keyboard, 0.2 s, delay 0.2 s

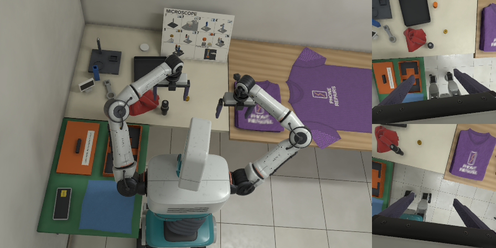R 365 1427 824, 0 100 0, 100 0 4, 128. L 72 1423 903, 0 100 0, 100 0 4, 128. Base. Camera 1789, 9 88 47, 99 -10 0

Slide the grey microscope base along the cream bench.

B 60 -1 -1.1
